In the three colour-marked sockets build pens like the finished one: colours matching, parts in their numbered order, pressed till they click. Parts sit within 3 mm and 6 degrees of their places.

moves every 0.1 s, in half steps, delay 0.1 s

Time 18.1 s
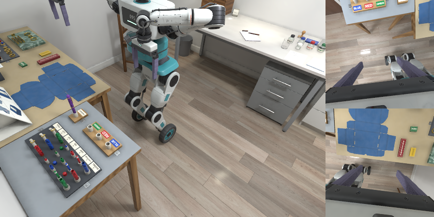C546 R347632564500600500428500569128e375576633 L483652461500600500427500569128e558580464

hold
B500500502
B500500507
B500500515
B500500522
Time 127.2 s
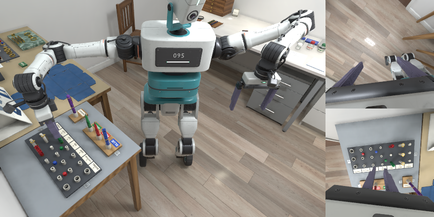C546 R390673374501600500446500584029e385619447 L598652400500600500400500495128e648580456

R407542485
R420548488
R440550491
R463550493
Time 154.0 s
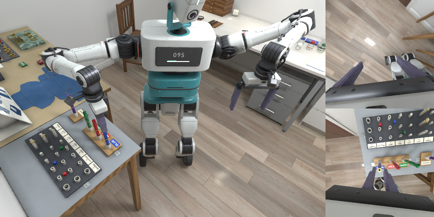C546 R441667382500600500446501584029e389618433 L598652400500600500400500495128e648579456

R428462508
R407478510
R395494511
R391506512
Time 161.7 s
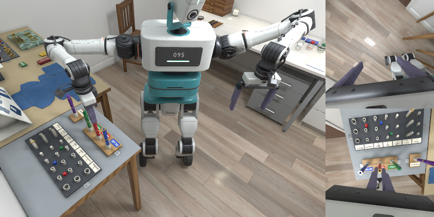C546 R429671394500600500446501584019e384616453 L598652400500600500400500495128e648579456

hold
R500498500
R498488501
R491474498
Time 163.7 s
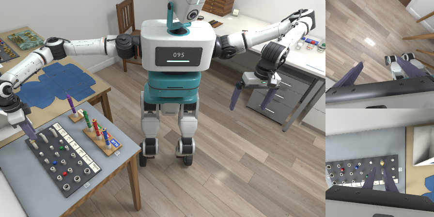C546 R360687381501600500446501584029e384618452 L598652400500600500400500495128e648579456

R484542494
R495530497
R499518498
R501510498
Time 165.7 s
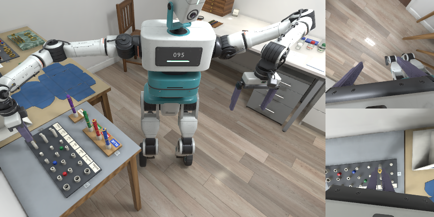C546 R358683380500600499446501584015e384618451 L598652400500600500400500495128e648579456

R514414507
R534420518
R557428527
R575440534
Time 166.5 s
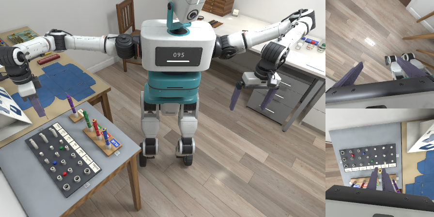C546 R384656393499600499446500584015e383612465 L598652400500600500400500495128e648579456

R598482545
R599488547e502500522
R596494545
R586502538
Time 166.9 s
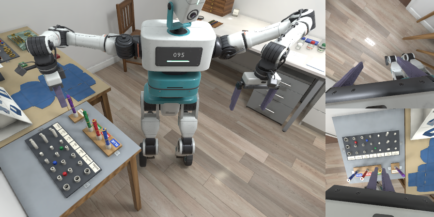C546 R405653403499600499446500584015e383611471 L598652400500600500400500495128e648579456

R572508531
R549518520
R526530512
R512546505
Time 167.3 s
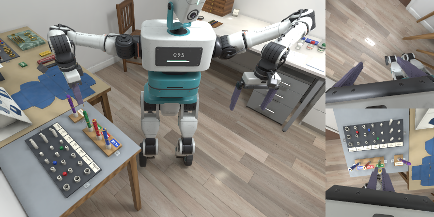C546 R415657408500600500446500584015e384611473 L598652400500600500400500495128e648579456

R502554501
R500546500
R500532500
R500520500
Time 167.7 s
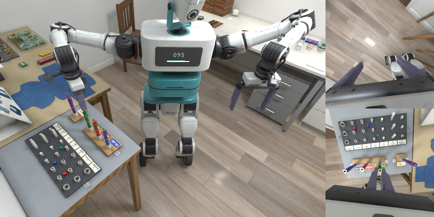C546 R416666408500600500446500584015e384609476 L598652400500600500400500495128e648579456

R499510498
R499504498
hold
hold
R499504498
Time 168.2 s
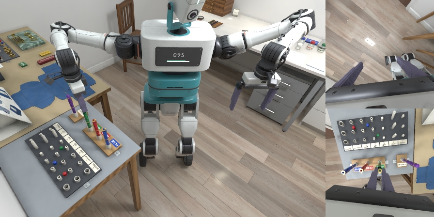C546 R416668408500600500446501584015e384609476 L598652400500600500400500495128e648579456

R497508497
R497510497
R499512498
R500512500
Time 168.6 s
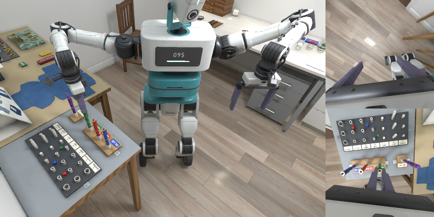C546 R415670407500600500446500584015e384609476 L598652400500600500400500495128e648579456

R500510500
hold
hold
hold
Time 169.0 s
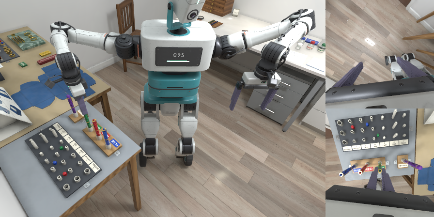C546 R415671407500600500446501584015e384609476 L598652400500600500400500495128e648579456

R500500500500500500510
hold
hold
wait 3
R500492500
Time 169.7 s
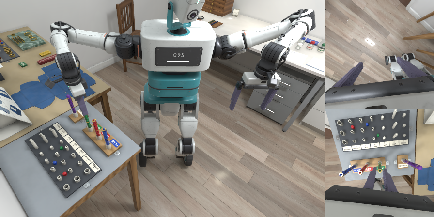C546 R415671407500600500446501584025e384609476 L598652400500600500400500495128e648579456

R499480498
R493472489500498500500
R485468475500496500500
R474478455500494500500
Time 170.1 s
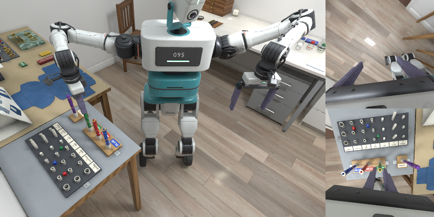C546 R414667405500600500445501584025e384610473 L598652400500600500400500495128e648579456

R461496436500492500500
R454516425500490500500
R452532419501488502500
R452544419499488502500
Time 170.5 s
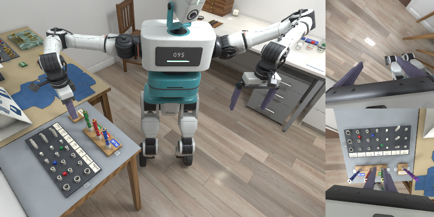C546 R406667391501600500440501580025e383614460 L598652400500600500400500495128e648579456

R453552421498486501500
R454556425498486501500
R455562429499486502500
R458566432497488503500
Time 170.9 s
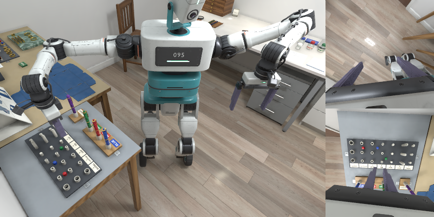C546 R396678375502600501432501573025e385620447 L598652400500600500400500495128e648579456

R461570436497490503500e514522449
R468570448499492502500e515518453
R478562462499494502500
R486552479
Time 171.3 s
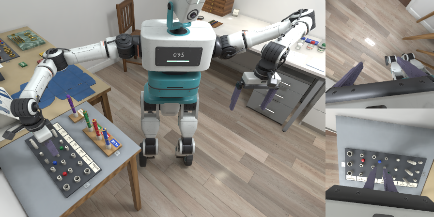C546 R389693362501600501427500568025e388624436 L598652400500600500400500495128e648579456

R496536493
R500522500498498501500
R500512500
R500508500
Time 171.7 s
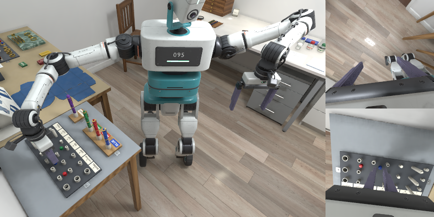C546 R388700361500600500426500567025e389626436 L598652400500600500400500495128e648579456

hold
hold
hold
R500510500
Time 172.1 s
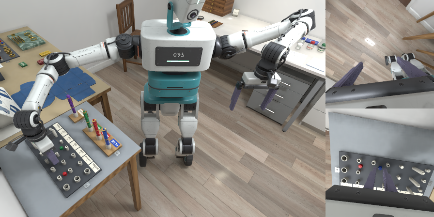C546 R388701361500600500426501567025e389626436 L598652400500600500400500495128e648579456

R498520501
R500522500
R499518498
R500514500
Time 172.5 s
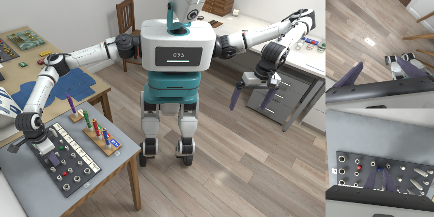C546 R388705361500600500426501567025e389627435 L598652400500600500400500495128e648579456

R500510500
hold
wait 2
R500500500500500500475
R498500501
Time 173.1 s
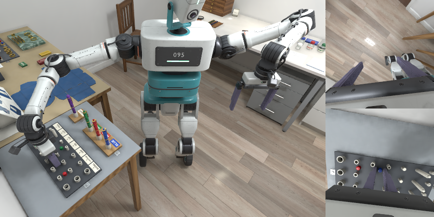C546 R388706361500600500426501567025e389628435 L598652400500600500400500495128e648579456

hold
hold
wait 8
R500492500
R500480500
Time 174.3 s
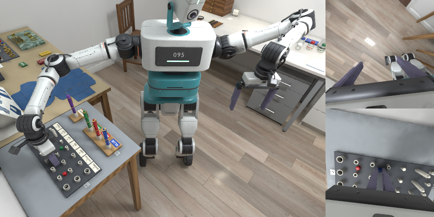C546 R388706361500600500426500567015e389627435 L598652400500600500400500495128e648579456

R505458503500502500500
R514438507500504500500
R530424513500506500500
R548420518502508499500
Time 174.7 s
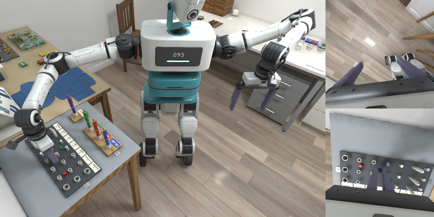C546 R390696362500600499427501569015e388624438 L598652400500600500400500495128e648579456

R562426523502510499500
R571434527502510499500
R578440529501512498500
R580444531501514498500
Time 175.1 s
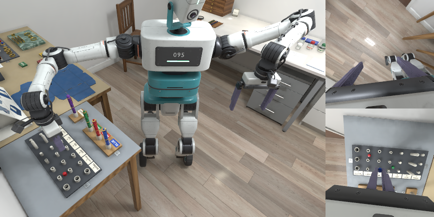C546 R404680367500600499432500574015e387621440 L598652400500600500400500495128e648579456

R585448532501514498500
R587452531500512500500
R589458533502512499500
R591462532501510498500
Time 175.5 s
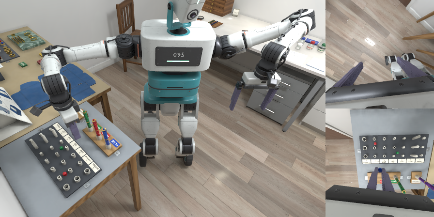C546 R422669374499600499440501580015e387620438 L598652400500600500400500495128e648579456

R586470529501508498500
R577476527501506498500e514494465
R562488523501504498500
R541502516499504498500
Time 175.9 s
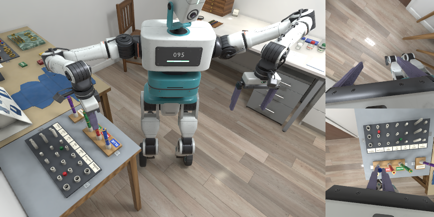C546 R439662381500600499445501584015e390619431 L598652400500600500400500495128e648579456

R523514509
R509520502
R502520499
R500514500
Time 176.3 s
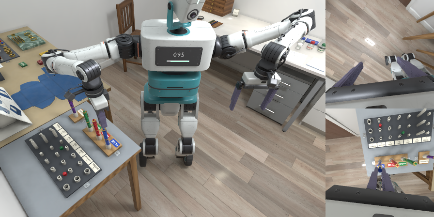C546 R444665382500600499446501584015e390621431 L598652400500600500400500495128e648579456

R500508500
hold
hold
hold
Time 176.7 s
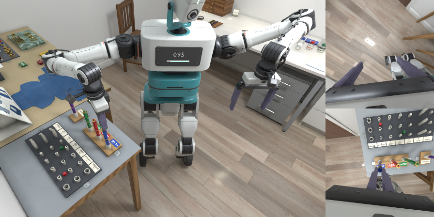C546 R444667382501600499446501584015e390621431 L598652400500600500400500495128e648579456

R498502499
R498504499
R500508500
R500510500
R500512500
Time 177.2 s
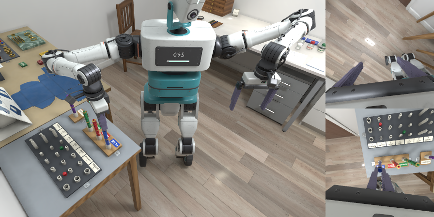C546 R444668382501600499446501584015e390621432 L598652400500600500400500495128e648579456

R500512500
R500512500
R500510500
R501514502
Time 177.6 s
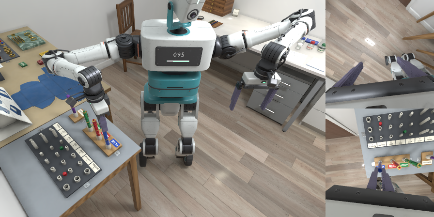C546 R444670382501600499446501584015e390621432 L598652400500600500400500495128e648579456

R501518502
R498522501
R498528501
R500500500502500499500
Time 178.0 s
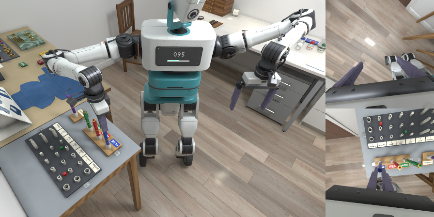C546 R444670382501600498446502584015e389622432 L598652400500600500400500495128e648579456

hold
R499502498
hold
hold
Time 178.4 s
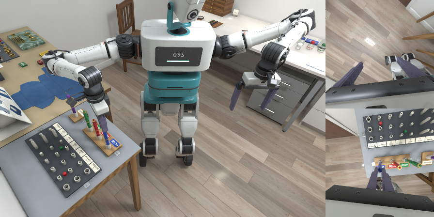C546 R444670382501600499446501584015e390622432 L598652400500600500400500495128e648579456

hold
R498502501502500499510
hold
hold
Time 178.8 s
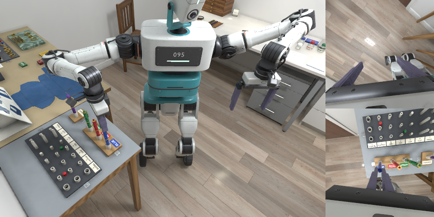C546 R443670382501600499446501584015e390622432 L598652400500600500400500495128e648579456

hold
hold
hold
R500496500
R500484500
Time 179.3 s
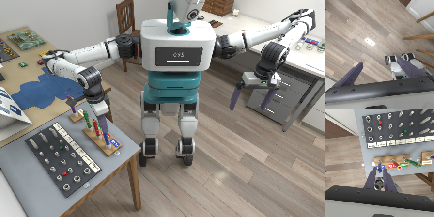C546 R443670382501600500446501584025e390622432 L598652400500600500400500495128e648579456

R499472498
R492470492500498500500
R479476483
R458494465500496500500
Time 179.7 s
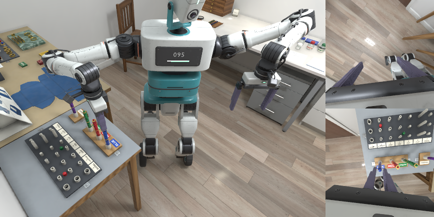C546 R441665380501600500445501584025e390621431 L598652400500600500400500495128e648579456

R442512451501492502500
R430530444501490502500
R426542439498488501500
R426550439498486501500
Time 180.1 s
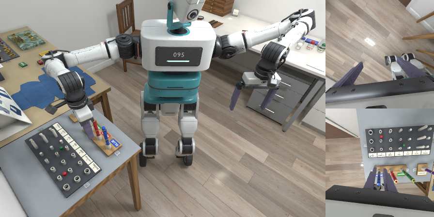C546 R427670369501600500440500580025e390622431 L598652400500600500400500495128e648579456

R429554440498484501500
R431560441499484502500
R434564443499486502500
R438568446498488501500
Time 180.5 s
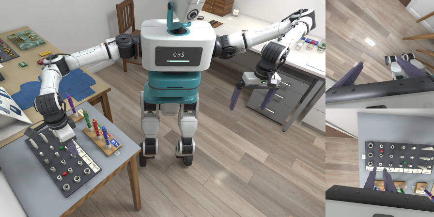C546 R412683356501600500431500572025e392625427 L598652400500600500400500495128e648579456

R444570451498488501500
R457570464499490502500
R473562476
R487546489
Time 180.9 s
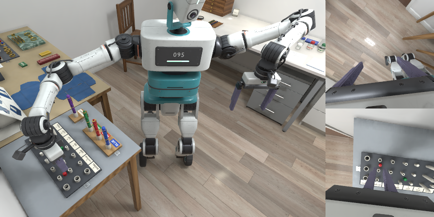C546 R403697348501600501426500568025e396630422 L598652400500600500400500495128e648579456

R497530497
R502518499
R502510499
R499504498
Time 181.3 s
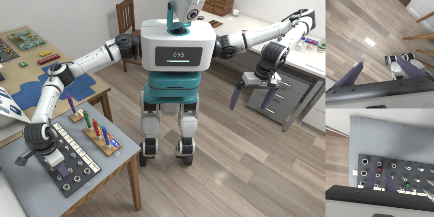C546 R403702347500600500426500568025e396631422 L598652400500600500400500495128e648579456

hold
hold
hold
R500508500
R500516500
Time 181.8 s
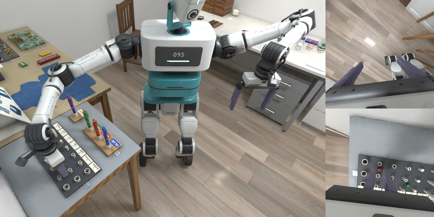C546 R403702347500600500427500568025e396631422 L598652400500600500400500495128e648579456

R500518500500498500500
R500516500
R500512500
R500508500
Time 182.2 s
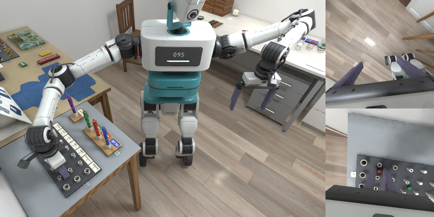C546 R403706347500600500426500567025e397633422 L598652400500600500400500495128e648579456

hold
hold
hold
R500500500500500500475
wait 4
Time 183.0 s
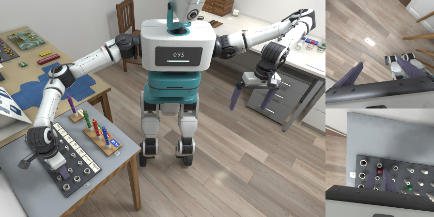C546 R403706347500600500426500567018e397633422 L598652400500600500400500495128e648579456

hold
R500492500
R500476500
R503452503500502500500
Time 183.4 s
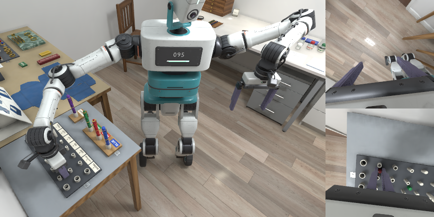C546 R403705347500600500426500567015e396632422 L598652400500600500400500495128e648579456

R506430509500504500500
R513416526500506500500
R524412545500508500500
R534416559502510499500
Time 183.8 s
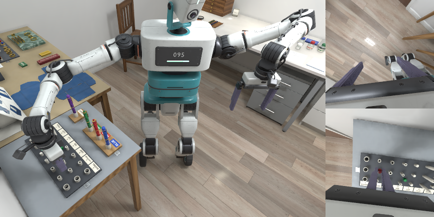C546 R405689351500600499428501570015e392626427 L598652400500600500400500495128e648579456

R541426570501514498500
R545436577501516498500
R546442583502516499500
R549448584504514499500
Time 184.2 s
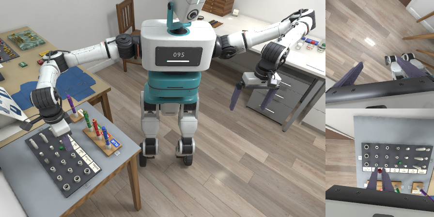C546 R413674367500600498436501577015e387621438 L598652400500600500400500495128e648579456

R551454586503514497500
R551460586501512498500
R548468583501510498500
R540482568
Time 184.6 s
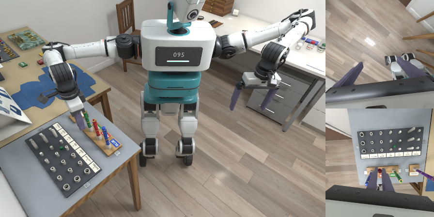C546 R424664385499600498443501582015e384617448 L598652400500600500400500495128e648579456

R529498548504504499500
R518510528
R507520513501502498500
R501522504
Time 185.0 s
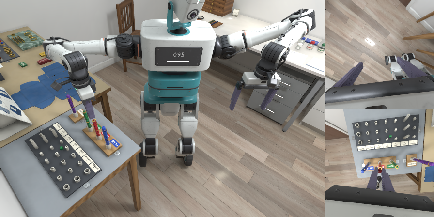C546 R429664394500600500446500584015e384616452 L598652400500600500400500495128e648579456

R500516500
R502508499
R500504500
hold
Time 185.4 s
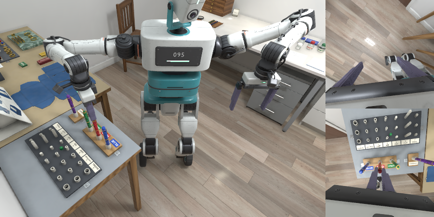C546 R429667394501600500446501584015e384616453 L598652400500600500400500495128e648579456

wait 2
R500502500
R500504500
R499508498
R499510498
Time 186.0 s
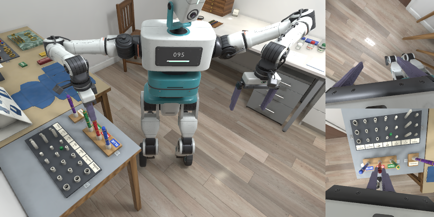C546 R429668394501600500446501584015e384616453 L598652400500600500400500495128e648579456

R500512500
R501512502
R500510500
R500510500
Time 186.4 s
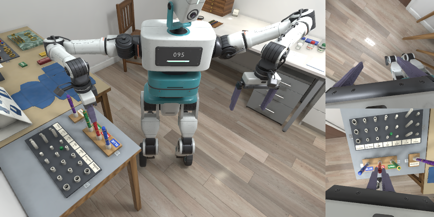C546 R429670394501600500446501584015e384616453 L598652400500600500400500495128e648579456

R500514500
R499518502
R499522502
R499526502
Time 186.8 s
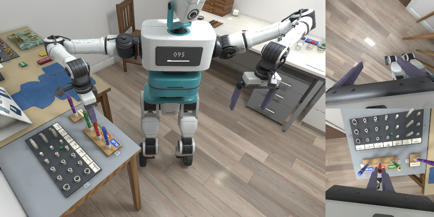C546 R429670394500600499446501584015e383616454 L598652400500600500400500495128e648579456

R498502501
hold
R499502498500500500500
hold
